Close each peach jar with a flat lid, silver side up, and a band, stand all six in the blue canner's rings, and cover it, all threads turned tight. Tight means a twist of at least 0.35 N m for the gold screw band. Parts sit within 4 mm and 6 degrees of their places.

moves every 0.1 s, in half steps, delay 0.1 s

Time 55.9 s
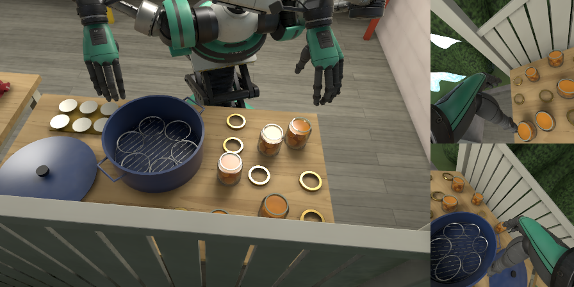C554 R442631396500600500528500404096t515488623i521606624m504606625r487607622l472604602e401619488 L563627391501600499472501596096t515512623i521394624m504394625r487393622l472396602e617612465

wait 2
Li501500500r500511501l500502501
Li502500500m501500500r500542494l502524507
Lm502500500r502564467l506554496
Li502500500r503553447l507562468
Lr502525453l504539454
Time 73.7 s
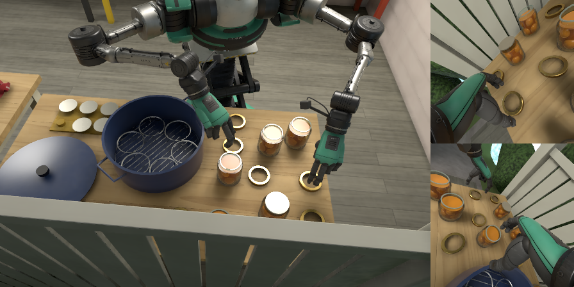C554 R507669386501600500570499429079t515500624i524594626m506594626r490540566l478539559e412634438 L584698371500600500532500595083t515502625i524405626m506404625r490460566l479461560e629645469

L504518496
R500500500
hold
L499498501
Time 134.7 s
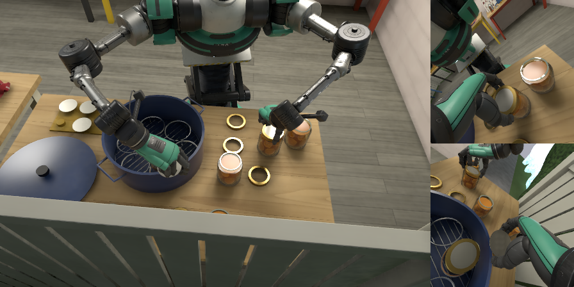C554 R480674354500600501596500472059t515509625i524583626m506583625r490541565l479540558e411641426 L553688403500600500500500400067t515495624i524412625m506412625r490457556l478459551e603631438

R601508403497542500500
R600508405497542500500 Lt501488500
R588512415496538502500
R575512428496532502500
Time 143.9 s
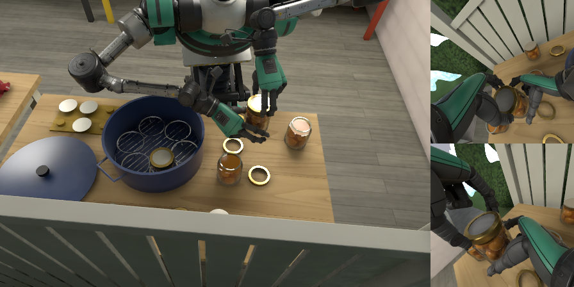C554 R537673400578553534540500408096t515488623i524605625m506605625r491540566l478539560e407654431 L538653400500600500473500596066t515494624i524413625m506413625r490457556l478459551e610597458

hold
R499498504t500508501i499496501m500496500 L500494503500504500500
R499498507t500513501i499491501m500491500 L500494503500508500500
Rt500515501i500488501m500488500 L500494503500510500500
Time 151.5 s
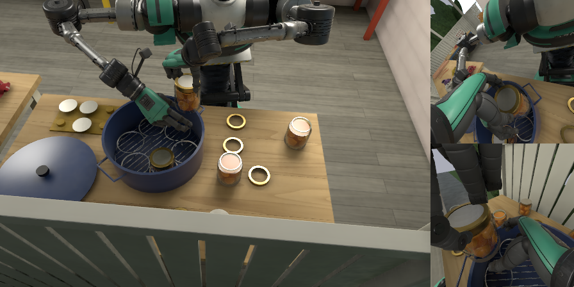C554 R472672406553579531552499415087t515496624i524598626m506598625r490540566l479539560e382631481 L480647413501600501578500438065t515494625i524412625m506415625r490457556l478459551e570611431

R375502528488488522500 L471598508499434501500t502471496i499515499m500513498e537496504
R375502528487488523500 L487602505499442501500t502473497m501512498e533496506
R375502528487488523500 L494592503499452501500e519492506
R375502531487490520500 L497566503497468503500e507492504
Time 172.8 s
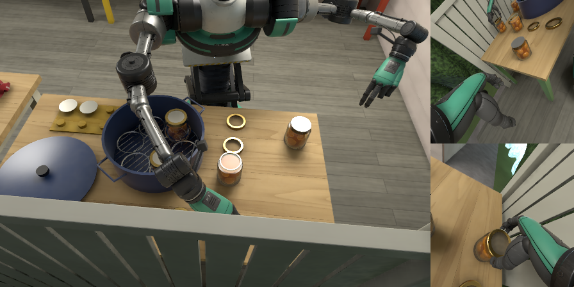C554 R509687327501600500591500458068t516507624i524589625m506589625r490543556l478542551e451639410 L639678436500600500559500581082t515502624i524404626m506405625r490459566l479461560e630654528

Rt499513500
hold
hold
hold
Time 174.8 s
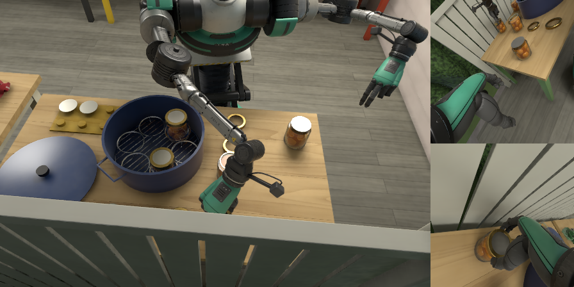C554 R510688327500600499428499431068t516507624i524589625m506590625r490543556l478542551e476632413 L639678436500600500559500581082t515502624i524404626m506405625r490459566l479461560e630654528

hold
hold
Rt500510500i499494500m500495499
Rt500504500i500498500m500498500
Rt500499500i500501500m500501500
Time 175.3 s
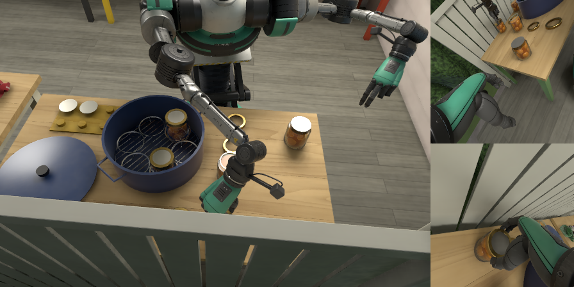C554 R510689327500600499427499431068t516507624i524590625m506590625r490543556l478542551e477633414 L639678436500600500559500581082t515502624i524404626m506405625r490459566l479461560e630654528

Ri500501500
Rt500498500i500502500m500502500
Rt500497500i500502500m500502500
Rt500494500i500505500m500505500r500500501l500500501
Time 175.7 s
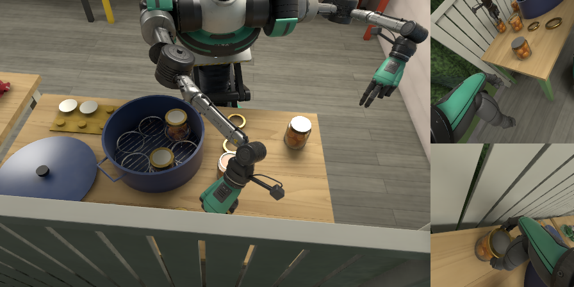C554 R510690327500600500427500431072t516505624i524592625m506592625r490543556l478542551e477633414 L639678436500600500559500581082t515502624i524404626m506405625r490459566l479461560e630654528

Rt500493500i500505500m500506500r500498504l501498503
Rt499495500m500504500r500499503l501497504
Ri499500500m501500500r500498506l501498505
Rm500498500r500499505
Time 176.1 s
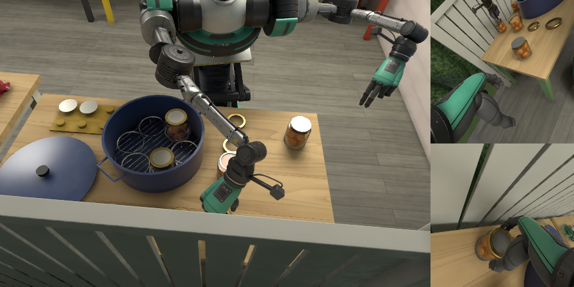C554 R510690328500600500427500431084t516498624i524597625m506598625r490541559l479539554e477633414 L639678436500600500559500581082t515502624i524404626m506405625r490459566l479461560e630654528

Rr500500504
Ri500499500r500500502l500500502e499508499
Rr500500502
Rl500500502
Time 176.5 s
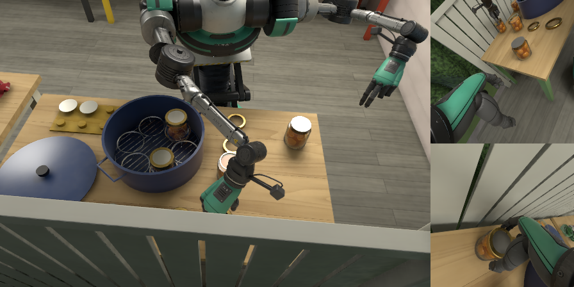C554 R510689328500600500427500431083t515498624i523596625m506596625r490541564l479539558e477634413 L639678436500600500559500581082t515502624i524404626m506405625r490459566l479461560e630654528

R499494499r500500502
R500488500e496502499
R500480500500492500500
R497476500500482500500
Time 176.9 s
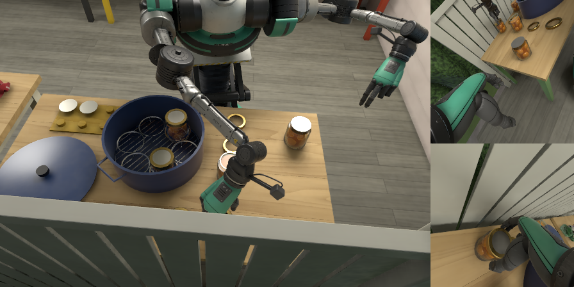C554 R510688328500600500428500431083t515498624i524595625m506596625r490541566l478539559e475634413 L639678436500600500559500581082t515502624i524404626m506405625r490459566l479461560e630654528

R497470497500464500500
R499474499500444500500
R500480497500422500500
R498488496500406500500
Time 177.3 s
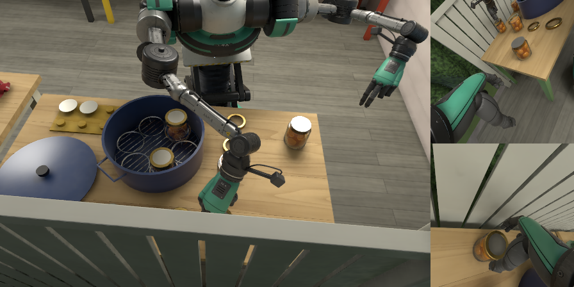C554 R510683327499600500452500412083t515498624i524595625m506596625r490541566l478539559e459630411 L639678436500600500559500581082t515502624i524404626m506405625r490459566l479461560e630654528

R497492497501398499500e404500503
R497494497500396497500e421506505
R500494497500400497500
R500494497500404497500
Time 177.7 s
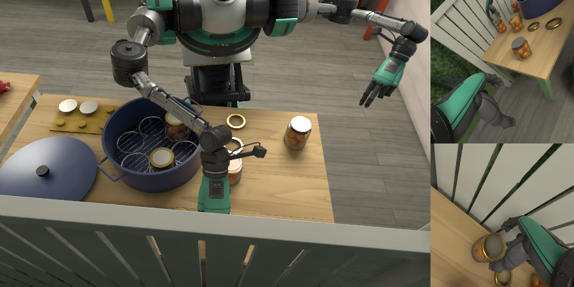C554 R510681327499600500521500402083t515498624i524595625m506596625r490541566l478539559e443631411 L639678436500600500559500581082t515502624i524404626m506405625r490459566l479461560e630654528

R498494496500410497500
R497496494500418497500
R499498499500436500500
R500498500500456500500
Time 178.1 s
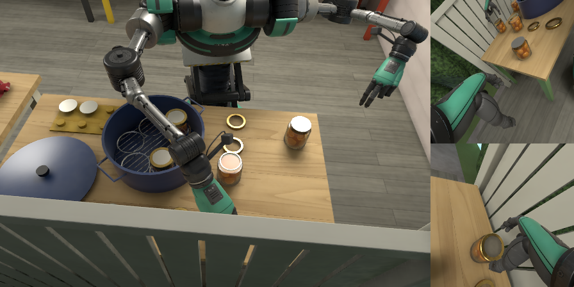C554 R510680326500600500573500431083t515498624i524595625m506596625r490541566l478539559e445636411 L639678436500600500559500581082t515502624i524404626m506405625r490459566l479461560e630654528

R500498500499476499500
hold
R499502501500498500500
R500500500
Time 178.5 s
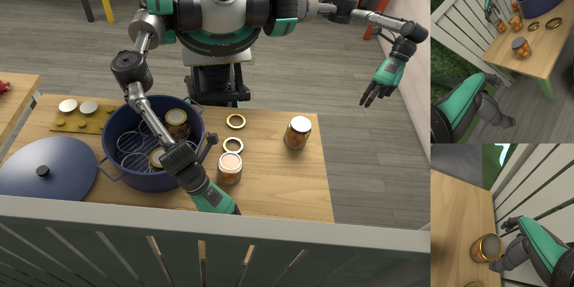C554 R510680326500600500582499443083t515498624i524595625m506596625r490541566l478539559e448637411 L639678436500600500559500581082t515502624i524404626m506405625r490459566l479461560e630654528

hold
hold
hold
R502508504
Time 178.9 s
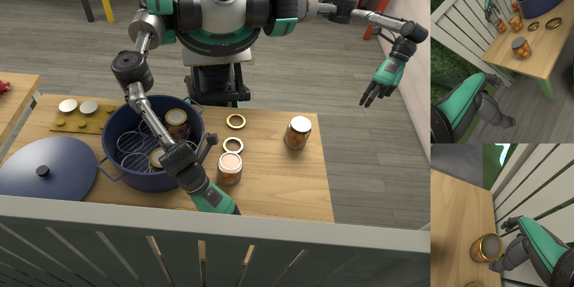C554 R510680326500600500582500443083t515498624i524595625m506596625r490541566l478539559e448637411 L639678436500600500559500581082t515502624i524404626m506405625r490459566l479461560e630654528

R503518506
R504532504
R503536503
R503532503
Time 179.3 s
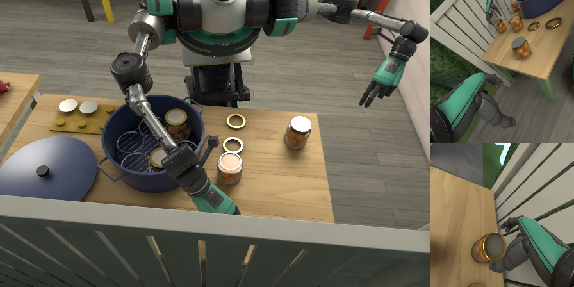C554 R511686327500600500582500443083t515498624i524595625m506596625r490541566l478539559e447640411 L639678436500600500559500581082t515502624i524404626m506405625r490459566l479461560e630654528

R499522501
R499512501
hold
hold
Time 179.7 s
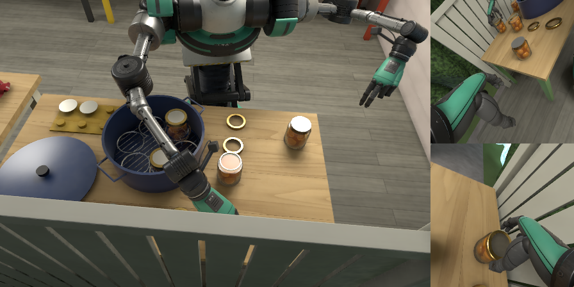C554 R511689327500600500582500443083t515498624i524595625m506596625r490541566l478539559e447642411 L639678436500600500559500581082t515502624i524404626m506405625r490459566l479461560e630654528

hold
Rt500508500i500494500m500494500
Rm500489500
R500498500i500494500m500495500
Rt500501500i500494500m500495500
Rt500505501i500498500m500499500
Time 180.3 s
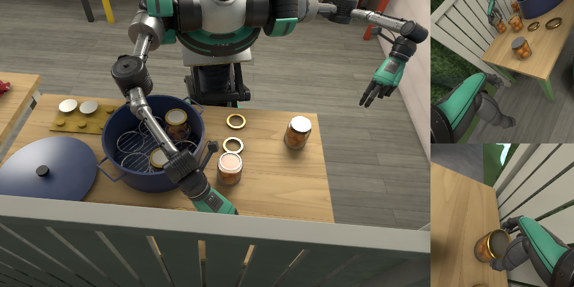C554 R511689327500600500582500443070t515503624i524588625m506588625r490541566l478539559e447642411 L639678436500600500559500581082t515502624i524404626m506405625r490459566l479461560e630654528

Rt500510501i500497501m500496500r500500498l501500499
Rt500516500i500496500m500495499r500500497l501500497
Rt500514500i500495500
Rr500500497
Ri499494500m500494500r500500497l501500498
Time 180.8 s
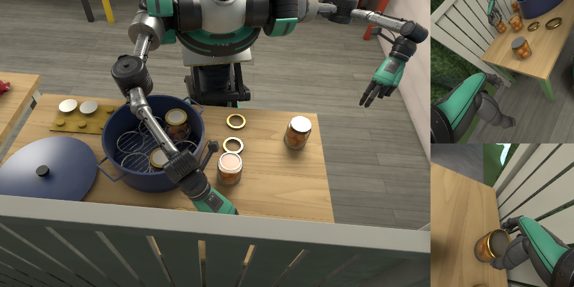C554 R511689327500600500582500443068t515505624i524588625m506588625r490541563l479539556e447642411 L639678436500600500559500581082t515502624i524404626m506405625r490459566l479461560e630654528

Rl501501498
Rt501512500r500500497l500500498
R500500500500510500500l500500498e492490500
R500502500500528500500
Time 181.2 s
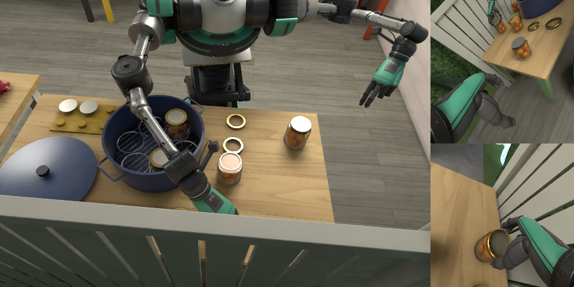C554 R511689327500600500581500441068t515505624i523588625m506588625r490540560l479540554e446641411 L639678436500600500559500581082t515502624i524404626m506405625r490459566l479461560e630654528

R500504500500550500500r500501497l500501498
R500506500500572500500
R500506500501586501500
R500506500501594501500
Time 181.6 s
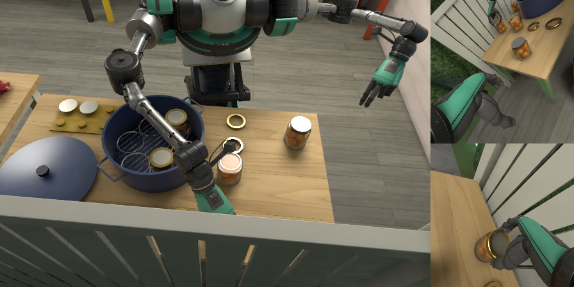C554 R511689327500600500547500412068t515505624i523588625m506588625r490541557l479541552e442636411 L639678436500600500559500581082t515502624i524404626m506405625r490459566l479461560e630654528

R500506500501596501500r499501499l500501499e541472494
R499506501500596500500
R499506501499596501500
R499506501501596501500
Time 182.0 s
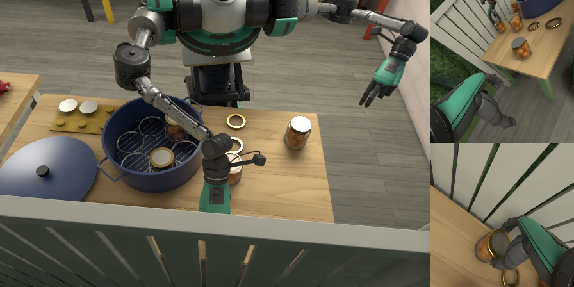C554 R511689327501600499482500402068t515505624i523588625m506588625r490542556l478541551e452632410 L639678436500600500559500581082t515502624i524404626m506405625r490459566l479461560e630654528

R500506503501588501500
R500506503501570501500
R500506503503546503500
R500506503503522503500
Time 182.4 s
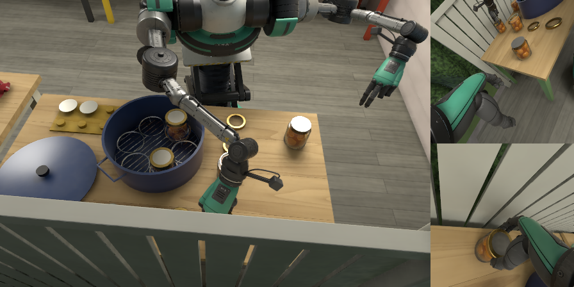C554 R511689326500600499437500422068t515505624i523588625m506588625r490542556l478542551e470635412 L639678436500600500559500581082t515502624i524404626m506405625r490459566l479461560e630654528

R500506503501508501500
hold
hold
R500504503t501517499i500492500m500492499r500501500 L490494496501500501500t500505500i500495500m500495500
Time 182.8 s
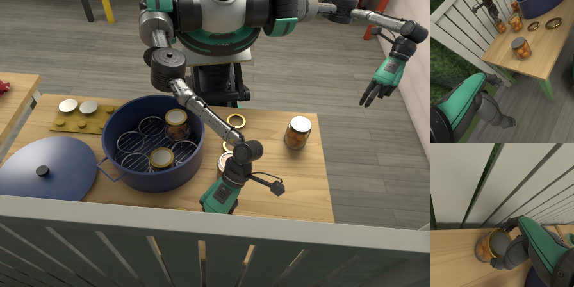C554 R511689326500600499435499424068t515505624i523588625m506588625r490542556l478542551e472635412 L639678436500600500559500581082t515502624i524404626m506405625r490459566l479461560e630654528

Rt502531496i499485500m500485498r500500501l500500501 L474488492504498504500t500510499i500490499m500490500
R499500501t504546489i498476498m500477495 L450480486507494510500
R499494501503498500500t504546489r500501500 L426476480510490515500m500494500
R497480509501492499500t504547488i498474497m500475494r500501499l500500499e473478494 L401472474513488521500e511488480
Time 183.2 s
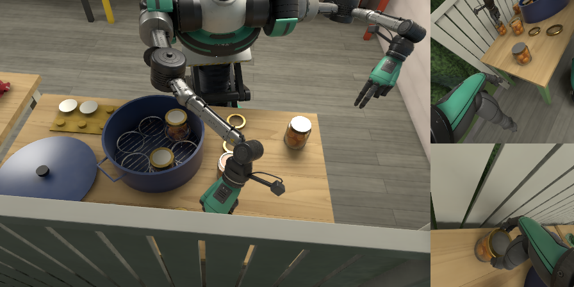C554 R511689327500600500435500424066t515507624i524588625m506588625r490542557l478542552e472635412 L629675433494600504556500583096t515511623i524394624m506395625r490459566l479461560e631652527

R496462519500482500500 L386472470514486524500e512488476
R493440534500462500500t503545489i498475497m500476495 L382474471514486524500e513482474
R489424550500446500500t503539491i498479498m500480496 L383478473512486522500e515474470
R484418570501428499500t502533494i498482499m500483497 L383482473512486525500e514472467
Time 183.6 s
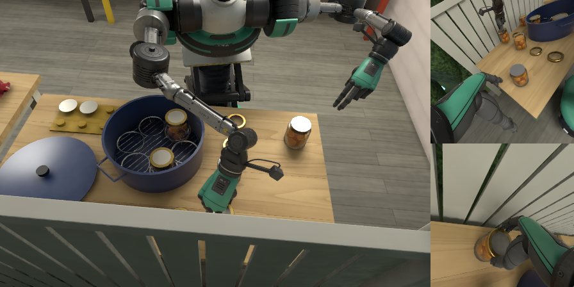C554 R509681333499600500455500411066t516507625i524588625m506588625r490543556l478542551e454627411 L605670427477597513548499588096t515512623i524394624m506394625r490459566l479461560e634648521

R482420584501412499500t502528496i498485499m500486498e351460528 L379484472511486527500e512474464
R482422593501402499500t501524497i499487499m500488498e358472540 L377486470511486527500e513472457
R482422593499400499500t501522498i499487500e377484547 L374486470511484527500
R483426594500400500500e394496549 L374492470511484527500
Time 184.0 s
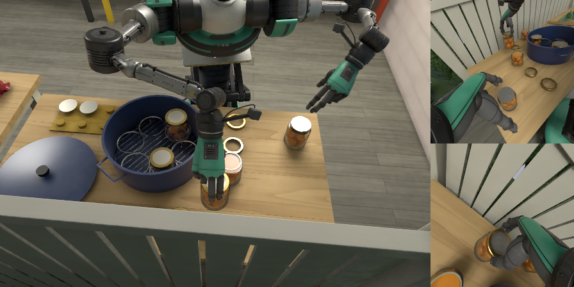C554 R505667350499600500518500402067t516506624i524588625m506588625r490543556l478542551e426621418 L579667421459589518539499592096t515512623i524394624m506394625r490459566l479461560e637642512

R482426593501400499500t501527497i498485500m500485498e412504547 L376490469509484528500
R481436597501398499500t502538493i498480498m500481496e425512545 L376492469508484529500
R481446600500398497500t503547489i498476497m499477495e438518540 L374492470508484529500
R479460604501398499500t503548488i498476497e453520533 L374496470507484528500
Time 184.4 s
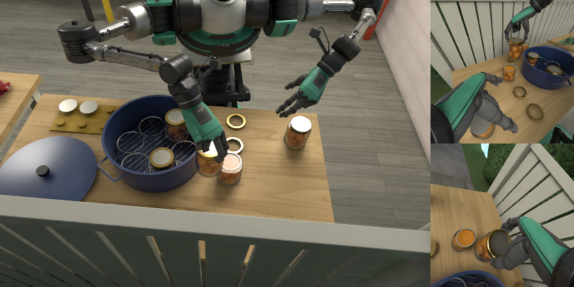C554 R501656370499600499577500436066t516506624i524587626m506587625r490543556l478542551e410623427 L553665415441578519529499596096t515512623i524394624m506394625r490459566l479461560e638633498

R480472607501400499500t503549488i498476497m500477495e464520527 L376498469505484530500
R481480603501406499500t503547488e472520521 L383500470504484528500
R482488598501412499500t502544490i498478497m500479495e485518510 L392504473502484524500
R483490588501416499500t502539492i498481498m500482496e494514503 L400506475502486521500e464466409
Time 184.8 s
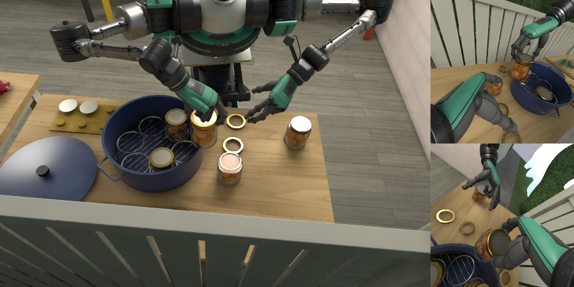C554 R497653391499600499600501497066t516506624i524587626m506587625r490543556l478542551e404628432 L528665409426565515519499598096t515512623i524394624m506394625r490459566l479461560e634622479

R486488577501418499500t501535494i499483499m500484497e504510496 L405510482502490521500e469506410
R488490568503418500500t501529496i499486499m501486498e514508485 L409514486502492518500e473550417
R493494551503414500500t500526497i499487499m501488498e530506471 L415518492500492514500e466570422
R495496534503406500500t500525497e547506459 L421520494499492510500e465572429
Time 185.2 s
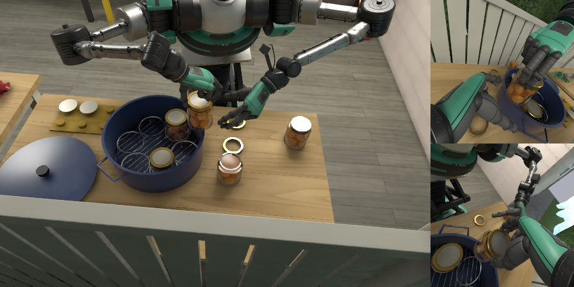C554 R494653405499600499585501552066t516506624i524588625m506588626r490543556l478542551e406629429 L509667406418556512514499599096t515512623i524394624m506394625r490459566l479461560e627628462

R498494517501402499500t500526497m500487497e562502451 L431516498499496507500
R502492507501402499500t501530496i498484499m500485497e572502449 L441516502
R503490503500410500500t502537493i498481498m500481496e572498455 L458510504499498501500
R504490501501420501500t502543491i498478498m500478495e567496464 L473506505
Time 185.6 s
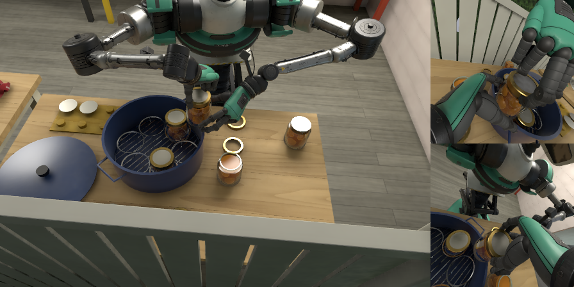C554 R493653407500600499535501594066t515506624i524587625m506587626r490543556l478542551e419630420 L496670406416553511512499599096t515512623i524394624m506394625r490459566l479461560e620637451

R503492503501440501500t503544490i498477498e547498476 L489502503
R501492501501462501500t503543491i498478498e528496488
R500494500500482500500t503541491i498479498m500480495e514498494
Rt503539492i498480498m500481496
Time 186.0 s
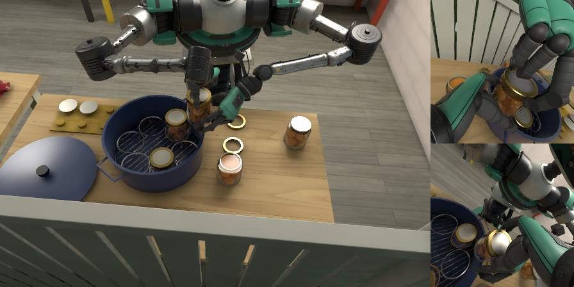C554 R494653407500600500505500600066t515506624i524587625m506587625r490543556l478542551e426630417 L495671406416553510512500599096t515512623i524394624m506394625r490459566l479461560e619638450

R501494501500498500500t502536494i498482499m500482497
Rt502533495i498483499m500483497
Rt502531495i498484499m500484497
R500492503t502530496m500485497
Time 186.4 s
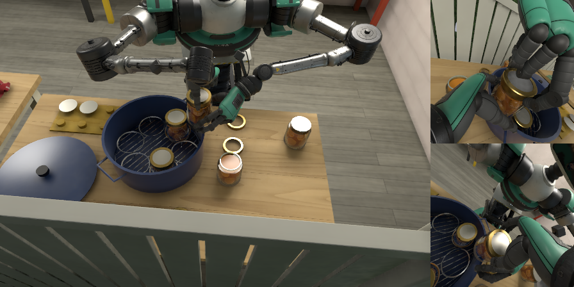C554 R494653407500600500504500600066t515506624i524587625m506587626r490543556l478542551e426630417 L495671406416553510512500599096t515512623i524394624m506394625r490459566l479461560e619638450

hold
hold
Rt502531496
Rt502534495i498482499m500483497
